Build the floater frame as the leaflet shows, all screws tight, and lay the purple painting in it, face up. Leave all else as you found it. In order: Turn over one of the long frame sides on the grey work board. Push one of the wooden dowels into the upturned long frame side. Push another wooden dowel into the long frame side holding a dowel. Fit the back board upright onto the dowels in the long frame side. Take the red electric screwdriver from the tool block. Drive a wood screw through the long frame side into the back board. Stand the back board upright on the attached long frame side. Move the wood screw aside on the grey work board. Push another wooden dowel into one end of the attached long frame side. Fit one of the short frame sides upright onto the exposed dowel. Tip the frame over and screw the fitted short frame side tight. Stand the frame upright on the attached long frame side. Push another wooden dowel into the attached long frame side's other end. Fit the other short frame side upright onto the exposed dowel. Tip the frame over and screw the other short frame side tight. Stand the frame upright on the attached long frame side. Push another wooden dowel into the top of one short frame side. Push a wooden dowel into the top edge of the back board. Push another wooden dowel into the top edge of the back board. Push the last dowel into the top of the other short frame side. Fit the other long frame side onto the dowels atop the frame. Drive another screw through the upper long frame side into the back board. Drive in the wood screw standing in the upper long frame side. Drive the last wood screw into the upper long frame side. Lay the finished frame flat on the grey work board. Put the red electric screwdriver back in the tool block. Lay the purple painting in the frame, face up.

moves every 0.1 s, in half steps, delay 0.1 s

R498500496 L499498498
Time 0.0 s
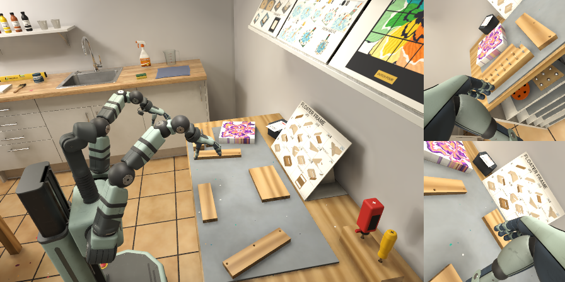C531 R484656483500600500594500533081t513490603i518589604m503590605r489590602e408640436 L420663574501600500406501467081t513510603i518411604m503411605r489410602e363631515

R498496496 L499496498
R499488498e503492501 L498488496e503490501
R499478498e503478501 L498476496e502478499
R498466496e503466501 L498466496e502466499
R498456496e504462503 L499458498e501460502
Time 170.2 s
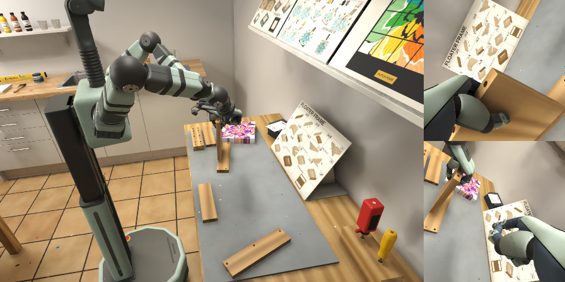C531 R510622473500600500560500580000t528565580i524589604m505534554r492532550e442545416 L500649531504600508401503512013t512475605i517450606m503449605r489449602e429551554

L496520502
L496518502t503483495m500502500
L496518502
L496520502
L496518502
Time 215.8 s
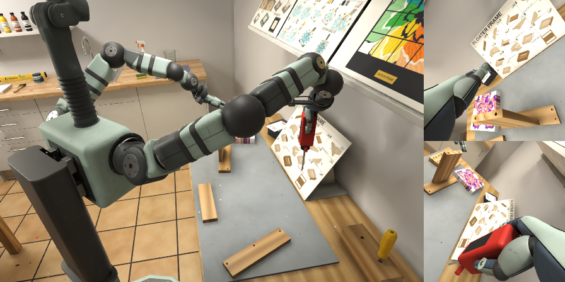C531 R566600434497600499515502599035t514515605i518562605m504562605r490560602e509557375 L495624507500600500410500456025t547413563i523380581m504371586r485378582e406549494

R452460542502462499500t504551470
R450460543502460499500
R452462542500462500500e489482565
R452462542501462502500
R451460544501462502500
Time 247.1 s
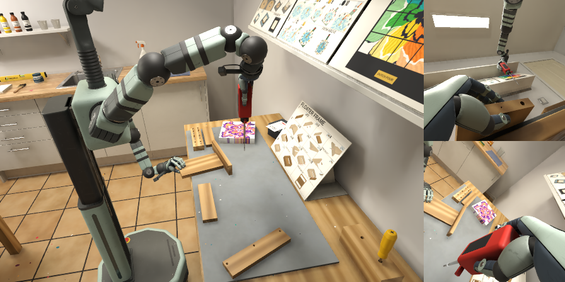C531 R520582451497600499503501600035t513513604i517561605m504562605r489560602e455547431 L449695511572506431490599499013t512477605i519452605m503451605r490450602e380669560

Lt504482494i497511495m501505498r500502499
Lt500497499i498502499m500501499r500501500
Lt500501500i501499500m500499500r500499500e497500506
L497498504i501499500
Lm500499500r500499500
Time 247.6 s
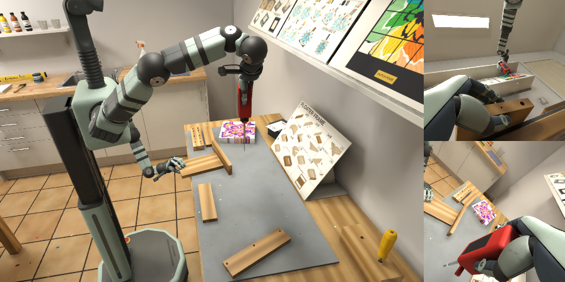C531 R520582451497600499503501600035t513513604i517561605m504562605r489560602e455547431 L449695511572506431490599499016t512479605i519451606m503449605r489449602e380669560

Lt500501500i500499500m500499500r500499500
Lt500504500i500496500m500496500r500496500
Lt501506499i500489499m500493500r500492500
Lt501507500i499488500m500490500r500489500
Lt501503500i499491500m500492500r500492500
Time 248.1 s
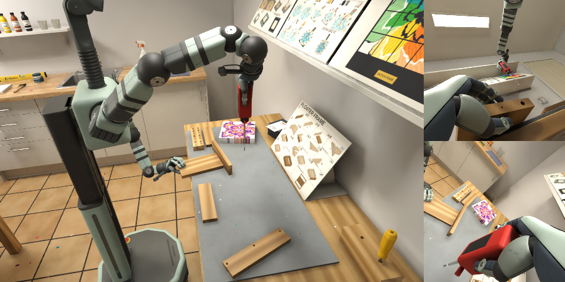C531 R520582451497600499503501600035t513513604i517561605m504562605r489560602e455547431 L449695511572507431490599499026t512483604i519444605m503444605r489443602e380669561

Lr500496500
L490498507t500499500
L474496523e478498530
L463486533499500503500t500501500i500498500m500498500r500498500e465490566
L463464533495500512500e471472606
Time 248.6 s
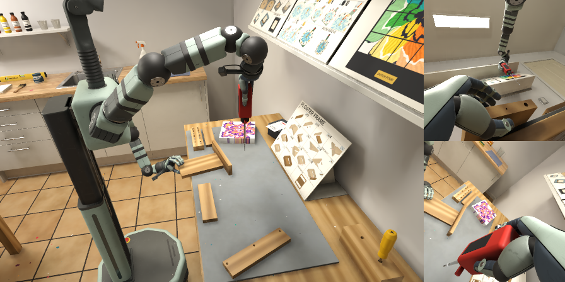C531 R520582451497600499503501600035t513513604i517561605m504562605r489560602e455547431 L446695514572507431489599499035t513485604i518437606m503438605r489437602e378669564

L474444523493498524500m500498500e488456620
L486430512490496533500e500446614
L498426505489498535500
L511432503490498537500
L521444505490498537500
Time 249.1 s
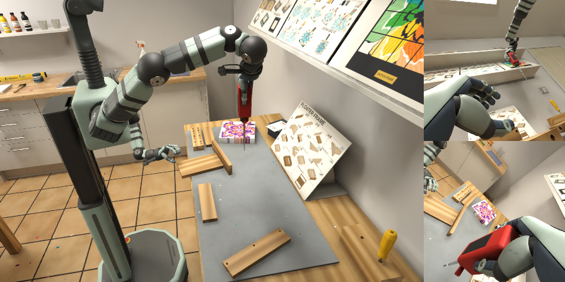C531 R520582451497600499503501600035t513513604i517561605m504562605r489560602e455547431 L443680518570521432465593492038t513486605i518436606m503435605r489435602e375658591

L533456510490498537500
L544468515489496535500
L558480519491496534500
L566490521491498534500
L571494523490498537500
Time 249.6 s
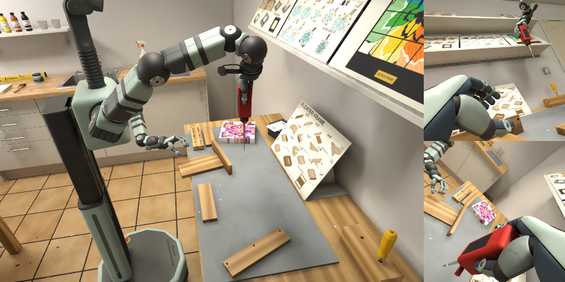C531 R519582451497600499503501600035t513513604i517561605m504562605r489560602e455547431 L454672521563538432437576484038t513486605i518436606m503435605r489435602e379649602

L571496523490496537500
L571496523490496537500
L571498523490496537500
L570498521493498538500e542466514
L570496521492498536500
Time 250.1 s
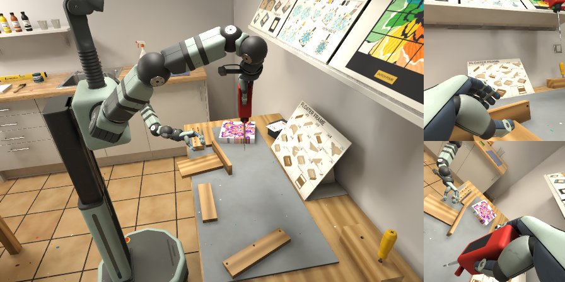C531 R520582451497600499503501600035t513513604i517561605m504562605r489560602e455547431 L474672527549551429416548476038t513486605i518436606m503435605r489435602e389641607

L571498523490496537500
L572498525490496537500
L571498523491498539500
L566502521493498538500e554466491
L550518516493496538500
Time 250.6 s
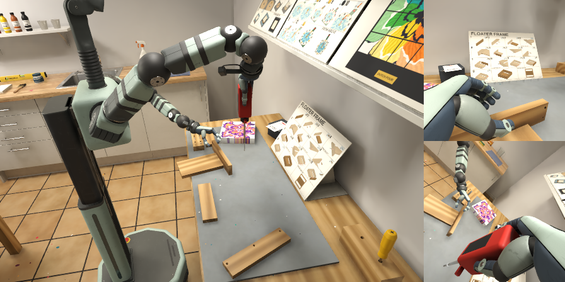C531 R520582451497600499503501600035t513513604i517561605m504562605r489560602e455547431 L493672532533559426406516471038t513486605i518436606m503435605r489435602e402631608

L531534511492496536500
L513538507493498529500
L502532504495498521500
L496520502
hold
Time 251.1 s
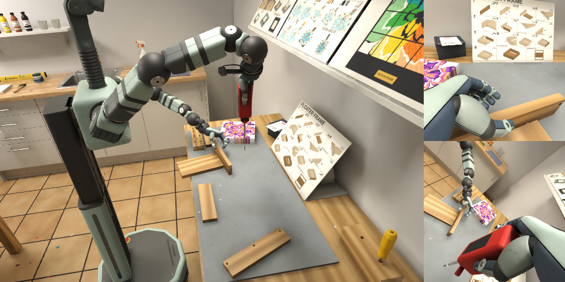C531 R520582451497600499503501600035t513513604i517561605m504562605r489560602e454547431 L499680534519561423406490468038t513486605i518436606m503435605r489435602e411628604

hold
hold
L498512492
L501524481t500498500i500502500m500502500r500501500
L503530471498500501500t500494500i500506500m500505500r500505500
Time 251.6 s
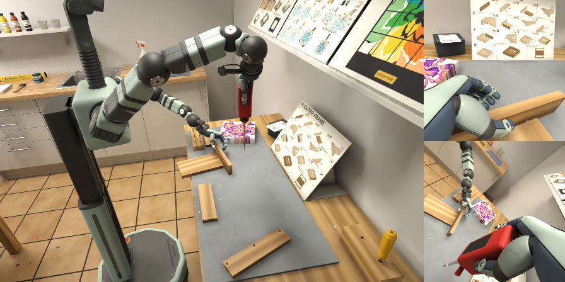C531 R520582451497600499503501600035t513513604i517561605m504562605r489560602e455547431 L499683533519561424406490468038t513486605i518436606m503435605r489435602e411629604

L505526468
L502516478t500495500i500506500m500505500r500505500
L498504492t500496500i500506500m500505500r500505500
Lt500496500i500506500m500505500r500505500
Lt500496500i500506500m500505500r500505500
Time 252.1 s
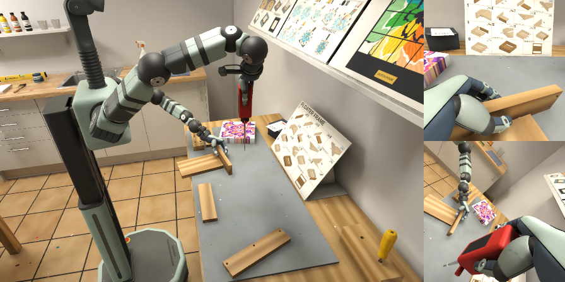C531 R520582451497600499503501600035t513513604i517561605m504562605r489560602e455547431 L500687528519561423406489468023t513479605i518444606m503443605r489442602e414632599

Lt500496500i500506500m500505500r500505500
Lt500496500i500501500m500501500r500499500
Lt500495500i500500499r500499500
Lt501490497i499508497m500503498r500502500
Lt502481493i499515495m500507497r500503499
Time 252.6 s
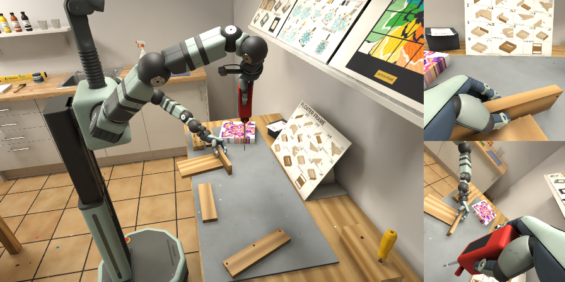C531 R520582451497600499503501600035t513513604i517561605m504562605r489560602e455547431 L500687528519561423406489468016t513475605i518447606m503445606r489444602e414632599

Lt503474488i499519493m501510496r500504499
Lr501505499
Lt503474488i499518493r501503499
L498498501r501504499
Lr500504499
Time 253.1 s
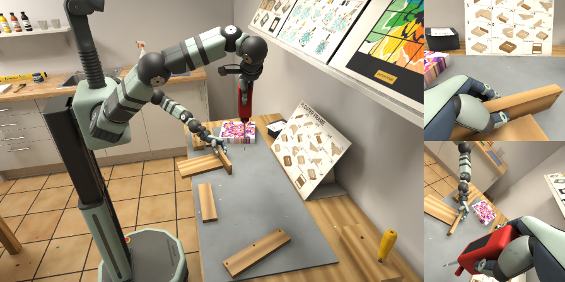C531 R520582451497600499503501600035t513513604i517561605m504562605r489560602e454547431 L500687528519561423406489468012t513473604i518449606m504447605r490446602e414632599

hold
L512496496500504500500
L533496489500508500500
L557498483500514500500
L571498480500518500500
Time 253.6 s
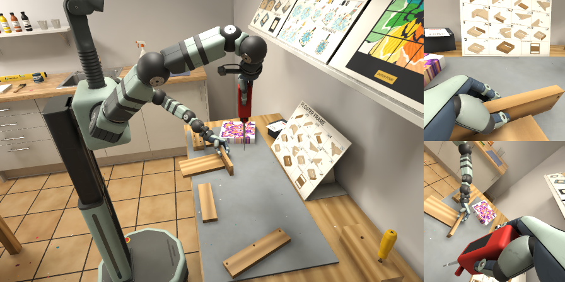C531 R519582451497600499503501600035t513513604i517561605m504562605r489560602e454547431 L504687526516561422405489472013t513474604i519450605m504448604r489447602e417632597

L571492480501518497500
L563486482501516493500
L543464488504512482500e527492462
L519442497505506472500
L499428503506500465500t504473488m500507498
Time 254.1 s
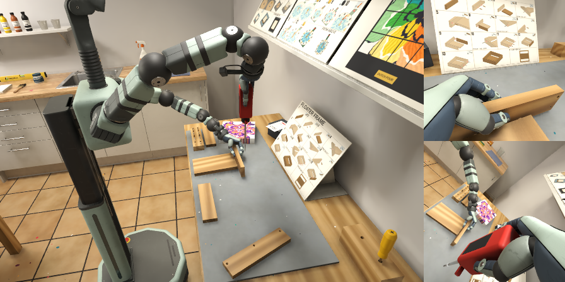C531 R520582451496600499503501600035t513513604i517561605m504562605r489560602e454547431 L520683521510561422401498486012t513474604i519450606m504448604r489447602e429629583

L493426504505498463500
L489430501505500463500
L488434499505500463500
L485438497505500463500
L478440498505500463500e478510519
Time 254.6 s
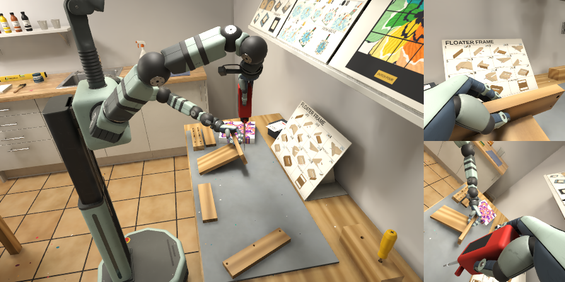C531 R520582451497600499503501600035t513513604i517561605m504562605r489560602e454546431 L520666521530559425406530486012t513474604i519450606m504448605r489447602e425627591

L472442499505500463500
L470444498503500464500
L466450496503500464500
L460454494505500463500
L449460494505500463500
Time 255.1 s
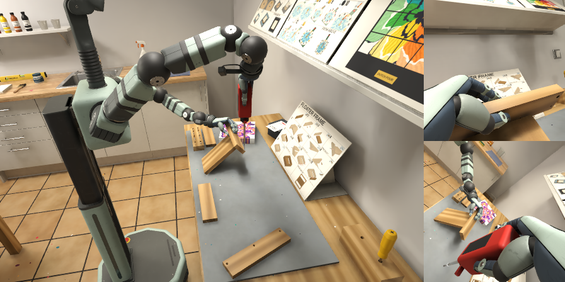C531 R520582451497600499503501600035t513513604i517561605m504562605r489560602e454546430 L513652521548550428421560488012t513475604i519450606m504448605r489447602e419629596

L439462492505500463500
L432466491505500463500
L429470491505502463500e472526506
L428476489505502463500
L426480490503500464500
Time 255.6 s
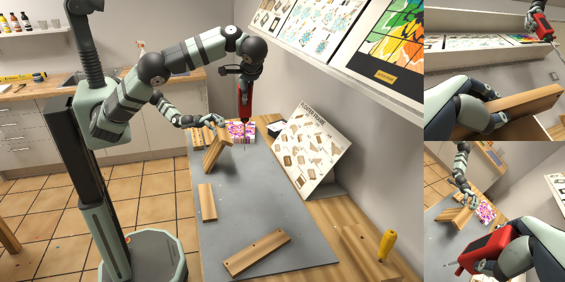C531 R520582451497600499503501600035t513513604i517561605m504562605r489560602e454546430 L498644518562535430444583493012t513475604i519450606m504449605r489447602e412633600

Rt505553471m499484495r502491498 L426486490503500464500
L426490490505500463500
L426496490505500463500
L426500490505500463500
L433502490504500469500e477524492
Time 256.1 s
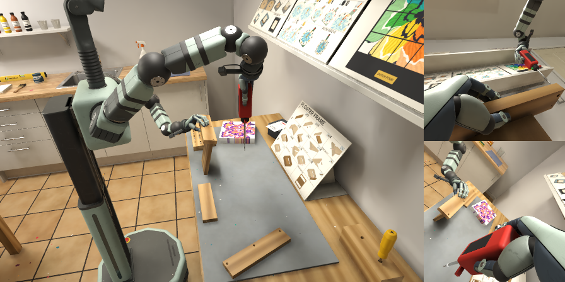C531 R520582451497600499503501600035t513513604i517561605m503561605r489560602e455547431 L480641516571516431474597497012t514475604i519451605m504449605r490448602e405640600

L448504492503502476500e482520492
L468502495503502485500
L486500499501500493500
L496498500499500498500
hold
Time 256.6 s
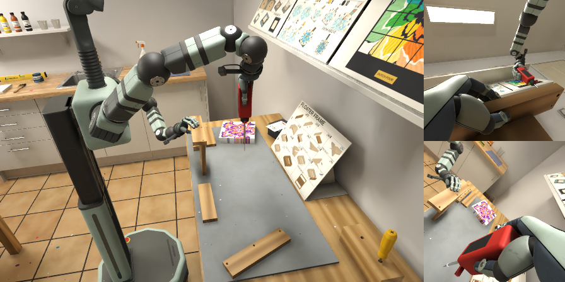C531 R520582451497600499503501600035t513513604i517561605m503561605r489560602e455547431 L471641514572506431490599499012t514475604i519450606m504449605r490448602e401643599

hold
hold
R478496523500498500500 L493500499501500497500
R462496548500496500500 L488500499500500496500
R448496569500494500500 L486500499500500496500
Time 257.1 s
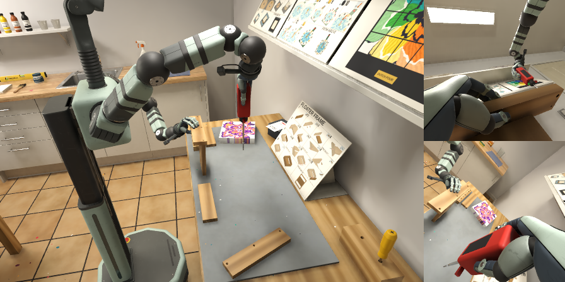C531 R518582454496600499503501600035t513513604i517561605m503561605r489560602e454546430 L470642514572506431491600499012t514474604i519450606m504449605r490448602e401644599

R441498580500494500500 L486500499500500496500
R437498586500494500500
R437498586500494500500
R437498586500492500500
R438498583500492500500 Lt502473488m499505497r501503499
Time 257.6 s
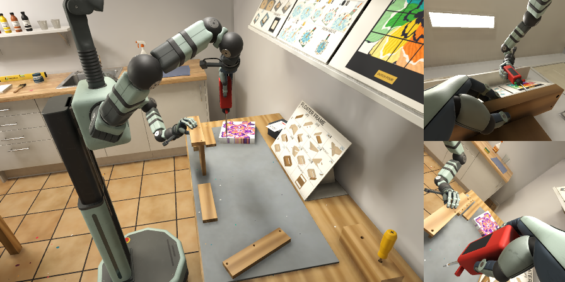C531 R503583475497600498497501600035t513513604i517561605m503561605r489560602e450546423 L469642514572504431493600499012t514474604i519450606m504449605r490448602e400644599

R437498586502492499500
R436498584502494499500
R436498584500494500500
R439498585500492500500
R439498585500492500500
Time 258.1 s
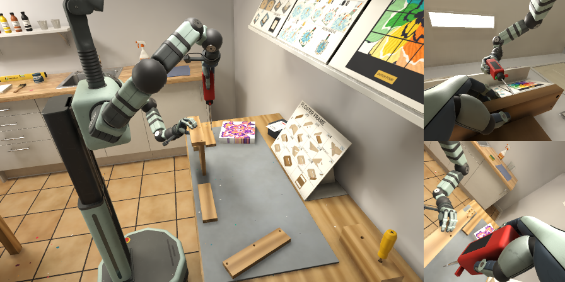C531 R488583497497600498491502600035t513513604i517561605m503561605r489560602e453548422 L469642514572504431493600499012t514474604i519450606m503449604r490448602e400644599

R440498582500494500500
R448498569502494499500
R461498550
R477498528
hold
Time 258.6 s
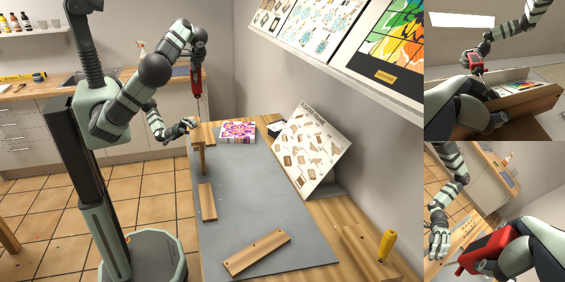C531 R476583515498600498486501599035t513513604i517561605m503561605r489560602e455548430 L469642514572504431493600499012t514474604i519450606m503449604r490448602e401644599

hold
hold
hold
hold
R495496496
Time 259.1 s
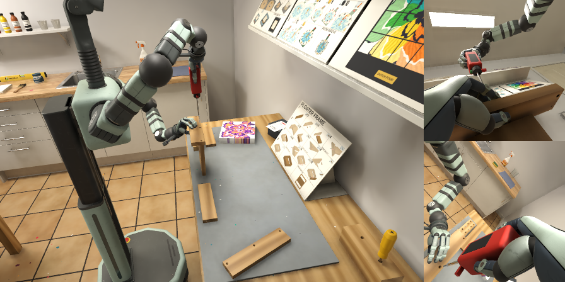C531 R476583516498600499486501599035t513513604i517561605m503561605r489560602e456548431 L469642514572504431493600499012t514474604i519450606m503449604r490448602e400644599

R496494493
hold
hold
hold
R496506500500498500500 Lt501473489m501505499r500503499
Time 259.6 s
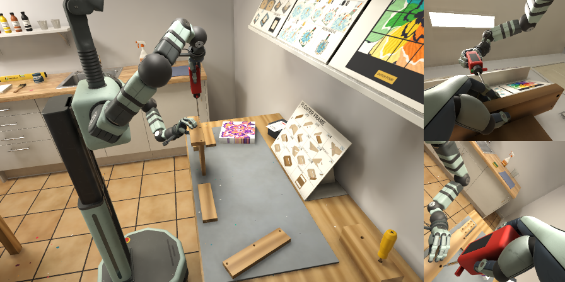C531 R476583515498600499486501599035t513513604i517561605m503561605r489560602e455548430 L469642514572504431493600499012t514474604i519450606m503449604r490448602e400644599

R496516502
R496520502499500503500
R496518502
R496510500500500500500
hold
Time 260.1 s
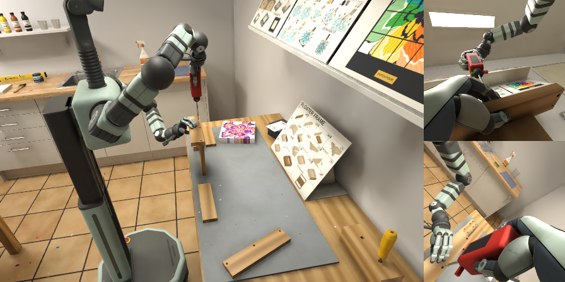C531 R476587516496600498485501599035t513513604i517561605m503561605r489560602e457549430 L469642514572504431493600499012t514474604i519450606m503449605r490448602e400644599

hold
hold
R497498499
R497504499
R497508499
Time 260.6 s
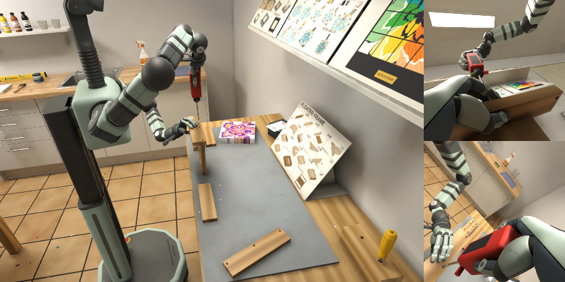C531 R476588515497600498485501599035t513513604i517561605m503561605r489560602e457550430 L469642514572504431493600499012t513474604i519450606m503449605r490448602e400644599

R497508499
R497508499
R497508499
R496508497
R496496497
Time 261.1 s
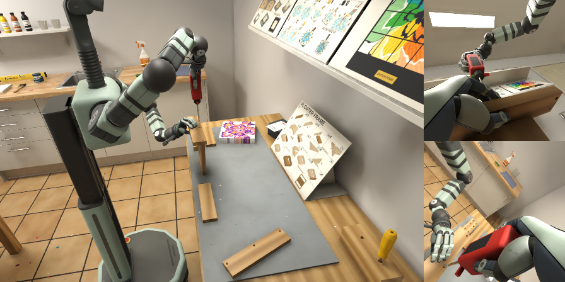C531 R476590516497600499485501599035t513513604i517561605m503561605r489560602e458551429 L469642514572504431493600499012t513474604i519450606m503449605r490448602e400644599

hold
hold
hold
hold
Li498519492m500507497
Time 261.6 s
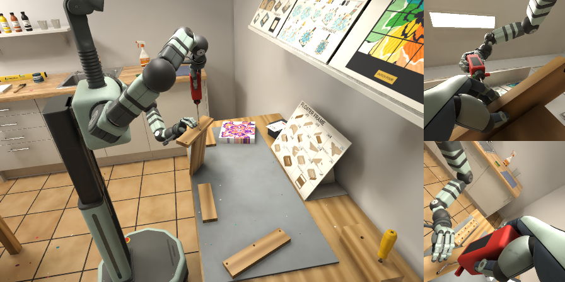C531 R476590515497600498485501599035t513513604i517561605m503561605r489560602e458551429 L469641514572504431493600499012t513473604i519449606m503448606r490447602e401644599

hold
R497492499
R497482499
R497474499
R496470497
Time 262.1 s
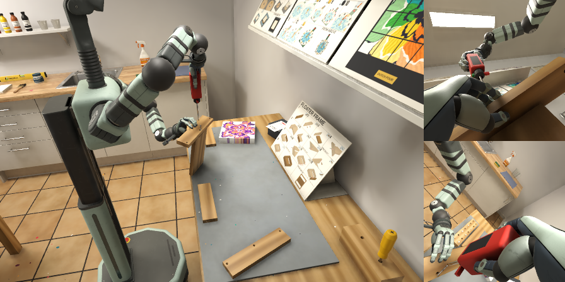C531 R476588516497600498485501599035t513513604i517561605m503561605r489560602e457550430 L469641514572504431493600499012t513473604i521449606m503448606r490447602e401644599

R496476497 Li495520491
R497484499
hold
hold
hold
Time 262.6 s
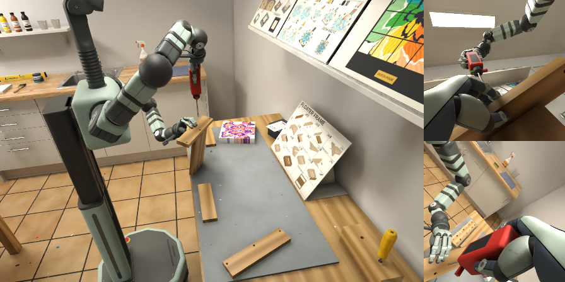C531 R476584516497600498485501599035t513513604i517561605m503561605r489560602e456548431 L469641514572504431493600499012t513473604i521449606m503448606r490447602e400644599

Rt504553472m501483494r501491497
hold
hold
hold
Lt503474488m501507496
